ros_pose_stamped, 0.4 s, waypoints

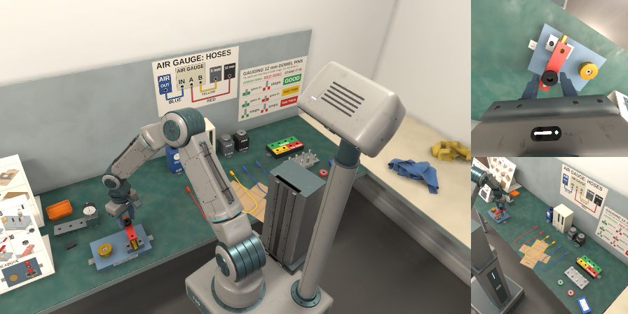R 181 -478 917, 0 0 -100, 95 32 0, 42. Base. Camera 460 385 1908, -53 -56 -63, -74 67 3
pose: {position: {x: 0.1807, y: -0.4778, z: 0.9167}, orientation: {x: 0.583, y: 0.812, z: 0.001, w: 0.001}}
gripper: {position: 0.0422}
base: {forward: 0.0000, left: 0.0000, turn_left: 0.000}

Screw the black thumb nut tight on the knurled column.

pose: {position: {x: 0.1816, y: -0.4770, z: 0.9171}, orientation: {x: 0.586, y: 0.811, z: 0.001, w: 0.002}}
gripper: {position: 0.0222}
base: {forward: 0.0004, left: 0.0000, turn_left: 0.000}
